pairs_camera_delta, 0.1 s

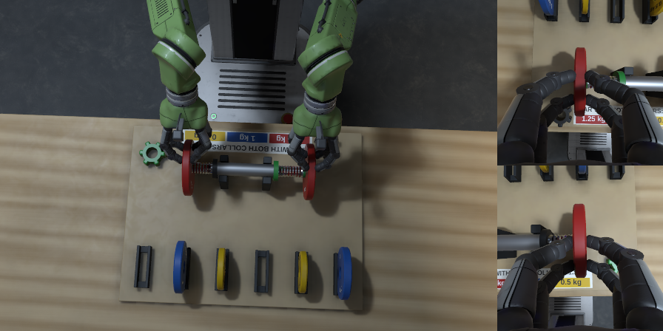R -128 -28 1237, -2 68 73, -100 -3 1, 9, tips 18 -13 146, 18 13 146, -18 13 146, -18 -13 146. L 130 -12 1219, -2 68 73, -100 -3 1, 9, tips 18 12 146, 18 -13 146, -18 -12 146, -18 13 146. Base. Camera 1327, 0 -23 -97

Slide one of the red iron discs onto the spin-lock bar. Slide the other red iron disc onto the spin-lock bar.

R: position x=+17 y=-2 z=-4 rotation rx=-0.6 ry=+0.1 rz=-0.1 grip=-9 thumb thumb_x=+0 thumb_y=+29 thumb_z=-17 index index_x=+0 index_y=-40 index_z=-28 middle middle_x=+0 middle_y=-39 middle_z=-27 ring ring_x=+0 ring_y=+40 ring_z=-27 | L: position x=-16 y=-3 z=-3 rotation rx=-0.5 ry=+0.3 rz=-0.1 grip=-9 thumb thumb_x=+0 thumb_y=-28 thumb_z=-17 index index_x=+0 index_y=+39 index_z=-27 middle middle_x=+0 middle_y=+39 middle_z=-27 ring ring_x=+0 ring_y=-40 ring_z=-27 | base forward=+0 left=+0 turn_left=+0.0
